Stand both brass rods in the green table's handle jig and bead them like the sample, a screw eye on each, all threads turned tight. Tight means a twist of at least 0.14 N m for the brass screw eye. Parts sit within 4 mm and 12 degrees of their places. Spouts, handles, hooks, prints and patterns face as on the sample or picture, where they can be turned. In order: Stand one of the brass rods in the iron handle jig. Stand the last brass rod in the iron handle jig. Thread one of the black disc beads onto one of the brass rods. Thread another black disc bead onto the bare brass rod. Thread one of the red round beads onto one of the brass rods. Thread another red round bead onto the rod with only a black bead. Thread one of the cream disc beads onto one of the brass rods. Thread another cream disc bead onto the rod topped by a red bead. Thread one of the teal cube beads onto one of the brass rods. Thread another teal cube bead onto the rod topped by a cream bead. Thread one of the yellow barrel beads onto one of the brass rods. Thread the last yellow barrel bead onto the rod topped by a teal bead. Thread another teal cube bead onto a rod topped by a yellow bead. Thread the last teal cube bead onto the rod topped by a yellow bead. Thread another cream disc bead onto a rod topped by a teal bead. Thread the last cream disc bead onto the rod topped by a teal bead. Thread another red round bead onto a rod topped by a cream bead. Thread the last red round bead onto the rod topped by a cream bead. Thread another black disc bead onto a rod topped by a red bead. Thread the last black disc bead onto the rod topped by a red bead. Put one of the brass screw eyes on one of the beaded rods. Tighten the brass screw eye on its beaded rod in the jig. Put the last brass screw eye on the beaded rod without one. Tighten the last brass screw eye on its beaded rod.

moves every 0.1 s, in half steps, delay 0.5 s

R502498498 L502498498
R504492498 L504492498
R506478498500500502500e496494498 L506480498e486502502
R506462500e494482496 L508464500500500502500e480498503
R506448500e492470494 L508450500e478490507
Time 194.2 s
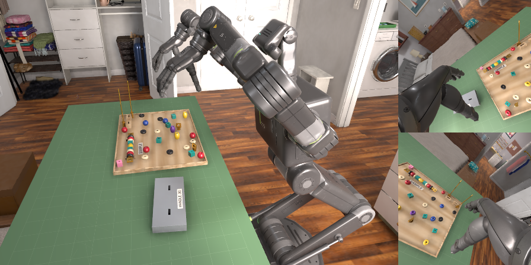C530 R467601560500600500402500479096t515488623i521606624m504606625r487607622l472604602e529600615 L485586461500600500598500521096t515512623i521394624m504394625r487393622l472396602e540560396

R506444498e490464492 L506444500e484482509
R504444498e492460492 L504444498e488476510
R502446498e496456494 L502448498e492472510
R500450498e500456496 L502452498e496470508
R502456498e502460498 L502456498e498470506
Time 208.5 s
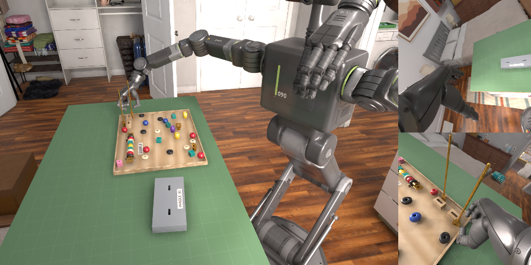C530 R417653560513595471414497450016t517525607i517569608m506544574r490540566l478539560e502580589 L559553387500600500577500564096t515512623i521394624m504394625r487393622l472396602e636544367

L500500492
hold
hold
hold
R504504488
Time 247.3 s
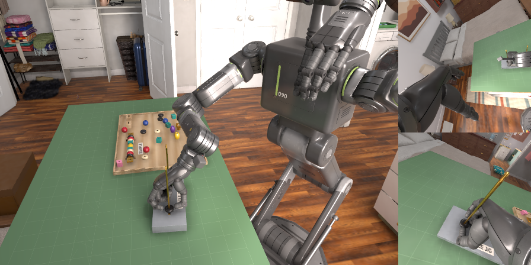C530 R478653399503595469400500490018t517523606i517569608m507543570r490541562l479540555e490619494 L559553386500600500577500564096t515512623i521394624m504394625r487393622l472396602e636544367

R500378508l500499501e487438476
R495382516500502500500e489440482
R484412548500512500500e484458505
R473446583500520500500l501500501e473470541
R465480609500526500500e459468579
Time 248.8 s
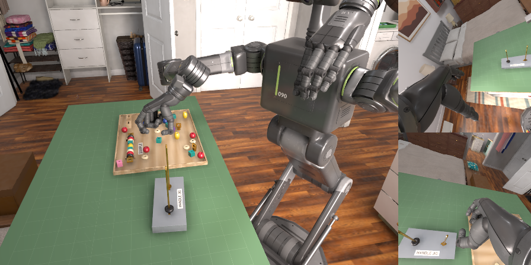C530 R466613437493595469402500521022t517521606i517573607m507543574r490540566l479539560e473589519 L559553386500600500577500564096t515512623i521394624m504394625r487393622l472396602e636544367

R465544607502530500500
R465544607500530500500
R463544607500528500500
R463544607500530500500
R463544605500530500500
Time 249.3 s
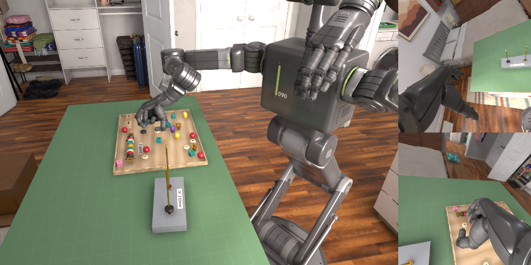C530 R458624463487595472410500544022t517521606i517573607m507543574r490540566l479539560e474587542 L559553386500600500577500564096t515512623i521394624m504394625r487393622l472396602e636544367

R463544605500530500500
R465546605502528500500
R465546603502528500500
R467548595500526500500
R474550575500518500500
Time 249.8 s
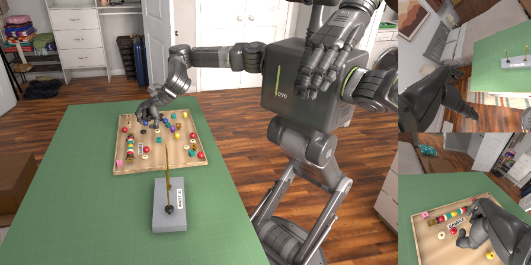C530 R449635488480595476424500565022t517521606i517573607m507543574r490540566l479539560e481589562 L559553386500600500577500564096t515512623i521394624m504394625r487393622l472396602e636544367

R482548551500510500500
R491532526
hold
hold
hold
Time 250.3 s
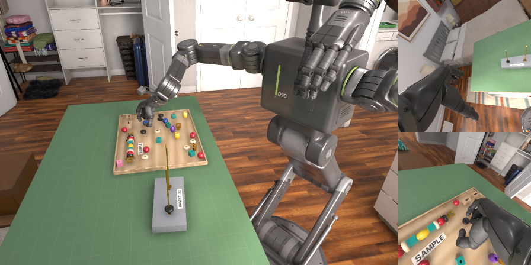C530 R440647514475595482441500581022t517521606i517573607m507543574r490540566l479539560e489587576 L559553386500600500577500564096t515512623i521394624m504394625r487393622l472396602e636544367

hold
hold
R500500496
hold
R500500496
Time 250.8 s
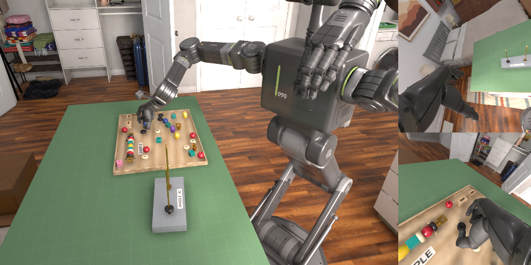C530 R438653521474595483445500583022t517521606i517573607m507543574r490540566l479539560e491586578 L559553386500600500577500564096t515512623i521394624m504394625r487393622l472396602e636544367

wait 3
R500510498
R500520498
R502528500
R500528500
R500524500
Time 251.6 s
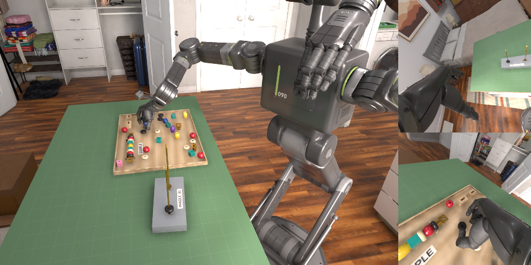C530 R438654520474595483445500583022t517521606i517573607m507543574r490540566l479539560e491587578 L559553386500600500577500564096t515512623i521394624m504394625r487393622l472396602e636544367

R500518498
hold
hold
hold
hold
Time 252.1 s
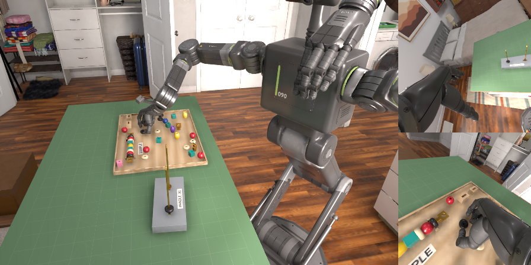C530 R438659520474595483445500583022t517521606i517573607m507543574r490540566l479539560e490588577 L559553386500600500577500564096t515512623i521394624m504394625r487393622l472396602e636544367

hold
Rt500505500i500495500
hold
Ri500495500
Ri500495500
Rt500501500i500495500
Rt501502500i501495500
Rt501503500i501495500
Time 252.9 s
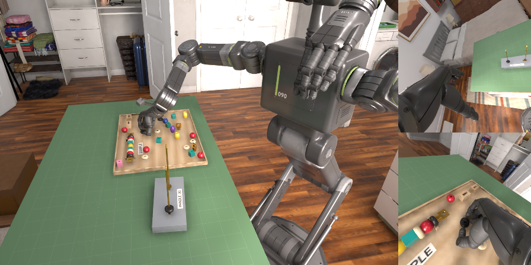C530 R439661520474595483445500583018t517523606i517570608m507543574r490540566l479539560e490589576 L559553386500600500577500564096t515512623i521394624m504394625r487393622l472396602e636544367

Rt500500499i500499499l500500499
Rt499503498i500497498m500500497r500501498l500500498
Rr500500497l500500497
R498490500t500503499m500500497r500500497
R498472500t500501499m500500497r500500497l500500498
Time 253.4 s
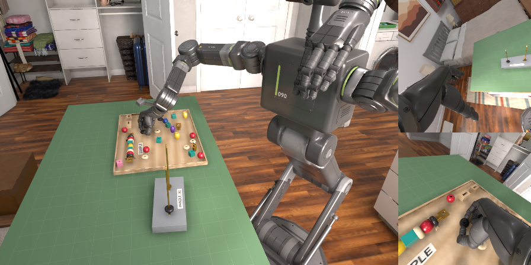C530 R438661520474595483445500583012t517526607i518564608m507543574r490540566l479539560e490589576 L559553386500600500577500564096t515512623i521394624m504394625r487393622l472396602e636544367

R504452486500496500500m500500497l500501498
R517440463500488500500r500501498
R530438435500480500500
R537442413500474500500
R543448401500470500500e471504457
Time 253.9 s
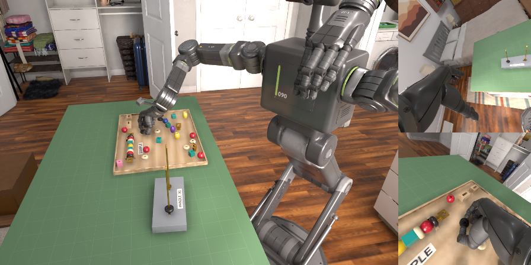C530 R438660520474595483445500583011t517528606i518564608m507543571r490540563l479539557e490589576 L559553386500600500577500564096t515512623i521394624m504394625r487393622l472396602e636544367

R543450397500468500500
R545448399500468500500
R545450399500468500500
R545448399500468500500
R545448399500468500500
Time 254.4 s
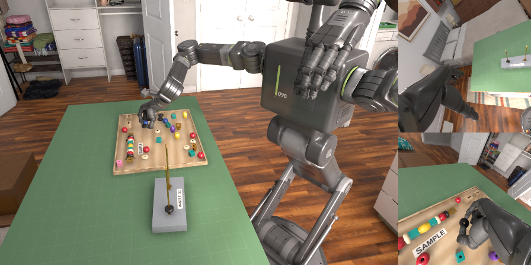C530 R444646508477595479434500575011t518527606i518564608m507543569r490541561l478540555e489588575 L559553386500600500577500564096t515512623i521394624m504394625r487393622l472396602e636544367

R545448397500468500500e468498421
R545448397500466500500e471488419
R545448397500468500500
R545448399500468498500
R545448397498468498500
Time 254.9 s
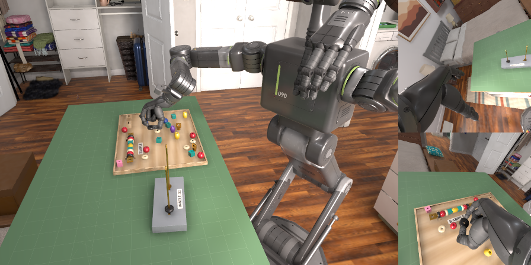C530 R455634483483595474416500555011t518527606i518564608m507543569r490541561l478540555e481590561 L559553386500600500577500564096t515512623i521394624m504394625r487393622l472396602e636544367

R545448399498468500500e489468412
R543452401498470500500e493456416
R539456405500472500500e496458422
R533470415500478500500
R522486431500488500500
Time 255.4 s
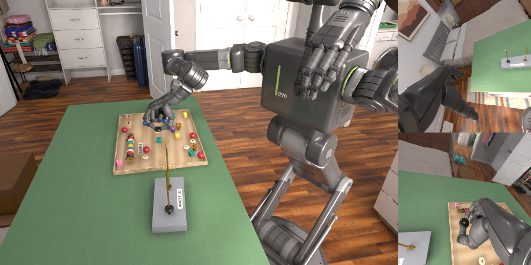C530 R466622458491595471405500531011t518527606i518564608m507543569r490541561l478540555e474588541 L559553386500600500577500564096t515512623i521394624m504394625r487393622l472396602e636544367

R511498454
hold
R500500498498500500500
hold
R500498504
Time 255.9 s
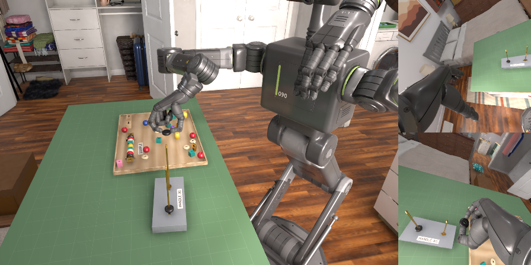C530 R476612435497595470400500509011t518527606i518564608m507543569r490541561l478540555e472580521 L559553386500600500577500564096t515512623i521394624m504394625r487393622l472396602e636544367

hold
hold
hold
R498498504
hold
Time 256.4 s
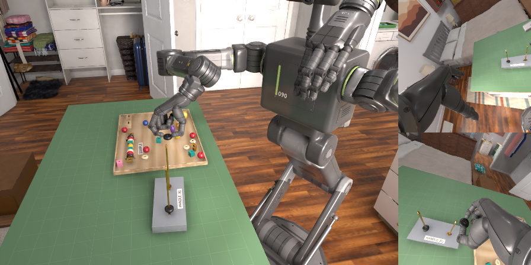C530 R477612431498595470400500508011t518527606i518564608m507543569r490541561l478540555e473581515 L559553386500600500577500564096t515512623i521394624m504394625r487393622l472396602e636544367

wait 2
R498500488
R497502476
R497506472
R497508480
R498508490
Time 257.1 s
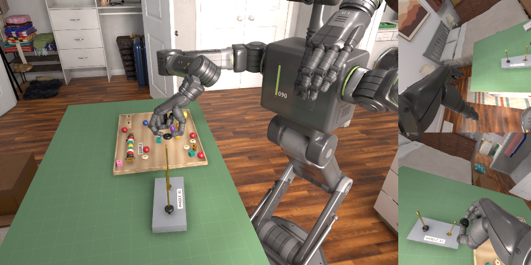C530 R477612431498595469400500508011t518527606i518564608m507543569r490541561l478540555e473581515 L559553386500600500577500564096t515512623i521394624m504394625r487393622l472396602e636544367

R500508498
R500512504
R500514504
R500510504
R500504502
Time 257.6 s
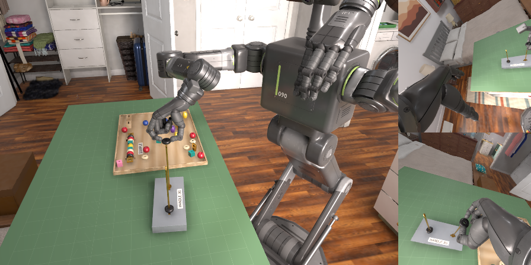C530 R476614426498595469400500508011t518527606i518564608m507543569r490541561l478540555e473581511 L559553385500600500577500564096t515512623i521394624m504394625r487393622l472396602e636544367

hold
hold
hold
R500518502
R500540502e500514504
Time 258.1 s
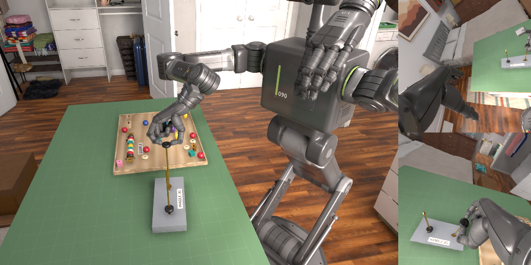C530 R476616426498595469400500508011t518527606i518564608m507543569r490541561l478540555e473583511 L559553386500600500577500564096t515512623i521394624m504394625r487393622l472396602e636544367

R500566502
R498578502
R500588502
R498592504
R500590502e506540504
R500586502e506536502
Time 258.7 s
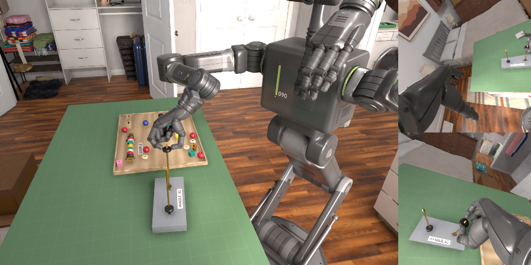C530 R476621426498595469400500508011t518527606i518564608m507543569r490541561l478540555e474584511 L559553386500600500577500564096t515512623i521394624m504394625r487393622l472396602e636544367

R500570502e506530500
R500554502e506526502
R500530502
hold
hold
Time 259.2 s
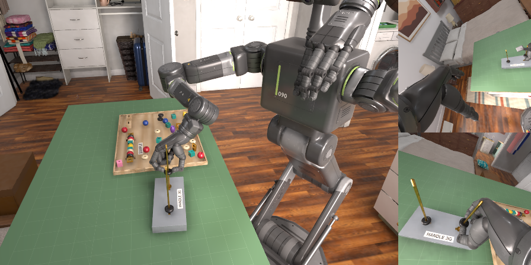C530 R476643426498595469400500508011t518527606i518564608m507543569r490541561l478540555e475595512 L559553386500600500577500564096t515512623i521394624m504394625r487393622l472396602e636544367

hold
R500500502t499501500i501497499
R500502502i500499500
R500504502t500499500i500501500
R500504502
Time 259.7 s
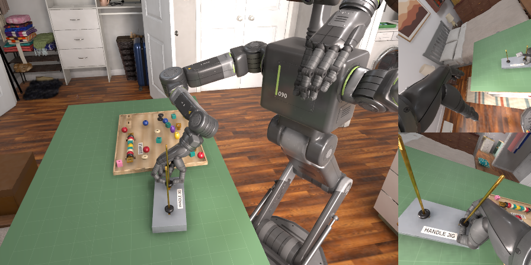C530 R476652426498595469400500508011t518527606i518564608m507543569r490541561l478540555e476600512 L559553386500600500577500564096t515512623i521394624m504394625r487393622l472396602e636544367

R500504502t500497500i499503500
R500500506t499494500i499508500m500500503r500500502l500500502
R501486524t499496500m500500504r500499503l500499503
R500470550m500500504r500499504
R490466578500506500500m500500503l501499502
R475474593500514500500r500500502e489480580
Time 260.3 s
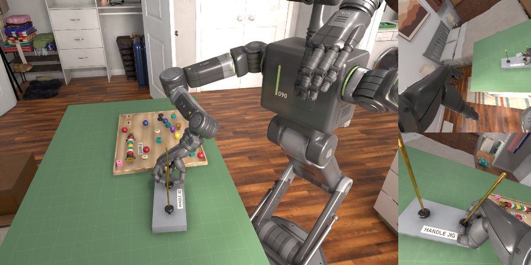C530 R476653426498595469400500508012t517527606i518564608m507543569r490541561l478540555e476600512 L559553386500600500577500564096t515512623i521394624m504394625r487393622l472396602e636544367

R457486603500524500500l500500501e493482584
R447494600500530500500l500500501e499488580
R439500600500532500500e503488584
R437500600500534500500
R437500600500534500500
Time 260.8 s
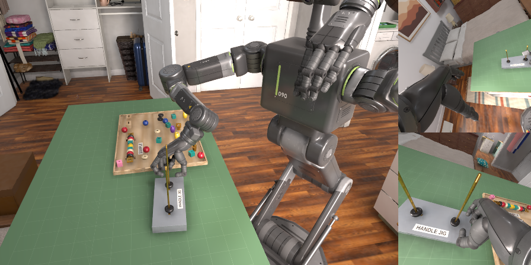C530 R476649433497595469400500509021t516522606i517572608m507543573r490540565l479539558e475598520 L559553385500600500577500564096t515512623i521394624m504394625r487393622l472396602e636544367

R439500600500534500500
R441504596502532500500
R443510590502528500500e516482561
R456524571500520500500e515488544
R468534549500512500500e513500534
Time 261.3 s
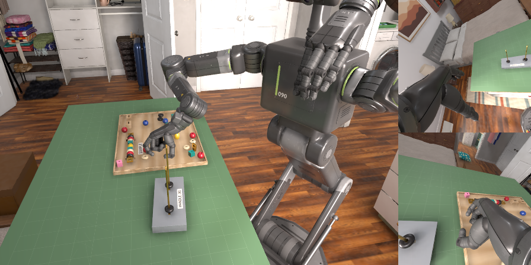C530 R463648457490595470405500532021t516522606i517572608m507543574r490540566l479539560e475595540 L559553386500600500577500564096t515512623i521394624m504394625r487393622l472396602e636544367

R485528526e507506516
R494512510
hold
R500498500
hold
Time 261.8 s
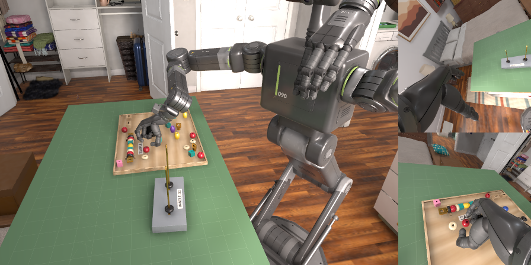C530 R450650480483595474416500554021t516522606i517572608m507543574r490540566l479539560e479592556 L559553386500600500577500564096t515512623i521394624m504394625r487393622l472396602e636544367

R500504500
R500514500
R502522500
R502526500
R500524500
R500520500
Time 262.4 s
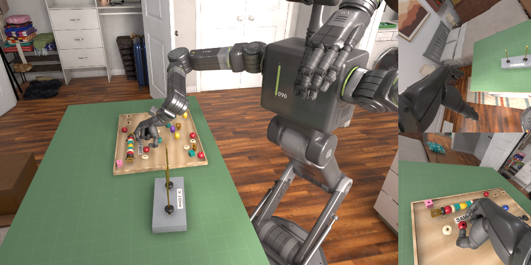C530 R448654483483595474417500556021t516522606i517572608m507543574r490540566l479539560e480593558 L559553386500600500577500564096t515512623i521394624m504394625r487393622l472396602e636544367

R500512500
hold
hold
hold
Rt501505500i501495500
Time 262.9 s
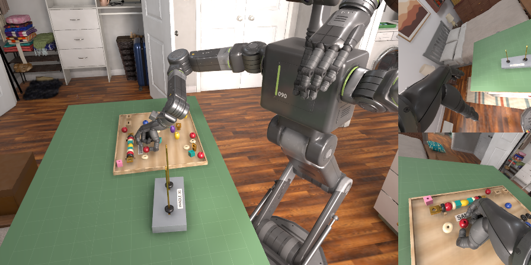C530 R448659483483595475417500556021t516522606i517572608m507543574r490540566l479539560e480594557 L559553386500600500577500564096t515512623i521394624m504394625r487393622l472396602e636544367

hold
Ri501495500
Ri500495500
Rt500501500i500495500
Rt500502500i500497500
Rt500500499i500499499
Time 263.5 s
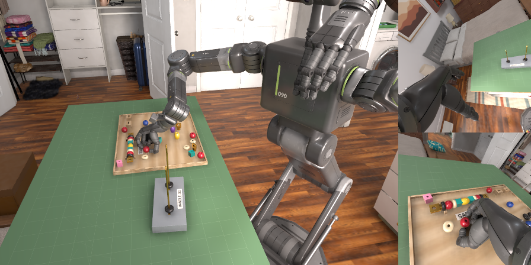C530 R448660483483595475417500556017t517524606i517570608m507543574r490540566l479539560e480595557 L559553386500600500577500564096t515512623i521394624m504394625r487393622l472396602e636544367

Rt500502498i501497498m500500497r500500497l500500498
R500490500l501500497
R500472500t500504499i500496499m500500497r500500497
R500452490500498500500i500496499m500500497r500500497l501500497
R503436472500492500500m500500497
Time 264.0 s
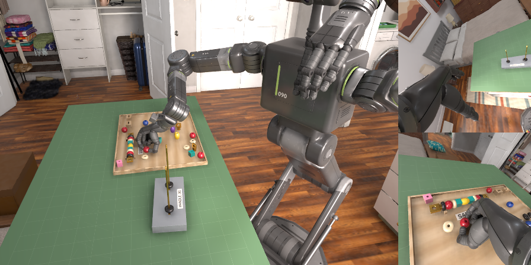C530 R448660483483595475417500556012t517527607i517564608m507543574r490540566l479539560e480595557 L559553386500600500577500564096t515512623i521394624m504394625r487393622l472396602e636544367

R508428450500486500500m500500497r500500497l500500498
R512424428500480500500i501495498m500500497l500501498e481480457
R515426416500478500500e478478443
R515426408500476500500m500501498r499501499
R515426410500476500500
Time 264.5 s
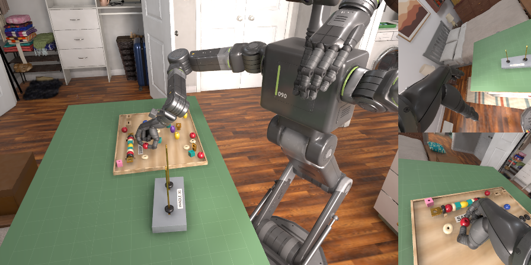C530 R448654482483595474417500555010t517528606i518564608m507543569r491540561l479539556e480594558 L559553386500600500577500564096t515512623i521394624m504394625r487393622l472396602e636544367

R513424410500476500500m500501499r499501499l500501499
R513426412500476500500
R515426410498476500500
R519428411498476500500r500502499e492468434
R523432411498474500500
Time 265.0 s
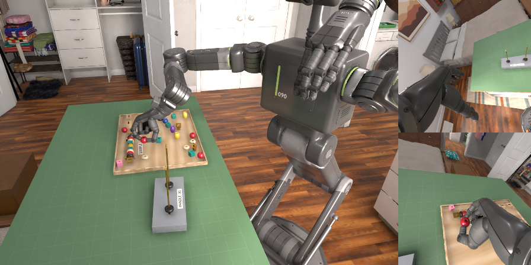C530 R451637464488595472408500540011t517529606i518564608m507544565r490540559l479540553e475589547 L559553386500600500577500564096t515512623i521394624m504394625r487393622l472396602e636544367

R533440409500474500500
R547454407500474500500
R561468410500474500500
R571484414500474500500e510488428
R575492418498476500500e514490426
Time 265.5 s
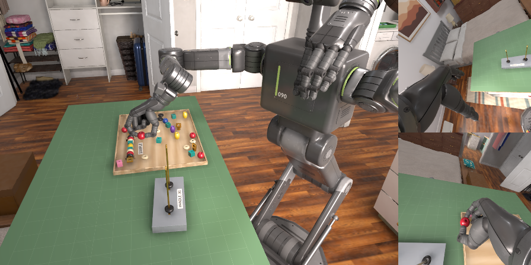C530 R455619442493595470402500521011t517529606i518564608m507545565r490542557l478541552e472584531 L559553386500600500577500564096t515512623i521394624m504394625r487393622l472396602e636544367

R568498424498480500500e516494432
R554504432498486500500e518500435
R536504443500492500500
R519504461
hold
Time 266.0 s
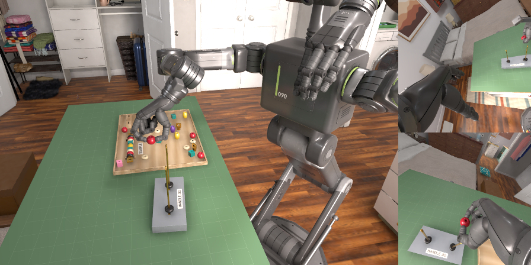C530 R468611420500595470400500499011t518529606i518564608m507545565r490543557l479541552e473579512 L559553386500600500577500564096t515512623i521394624m504394625r487393622l472396602e636544367

R500500498498500500500
hold
hold
R500498488
R503500474
